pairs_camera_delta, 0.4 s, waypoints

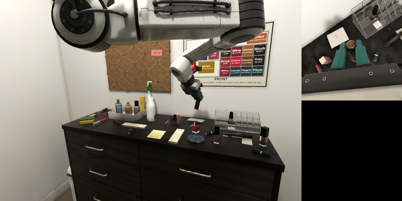R 260 -18 829, 56 60 57, 63 14 -76, 22. Base. Camera 361, -5 -98 -22

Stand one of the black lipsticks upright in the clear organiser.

position x=+142 y=-19 z=-14 rotation rx=+7.9 ry=+26.0 rz=-8.2 grip=-6
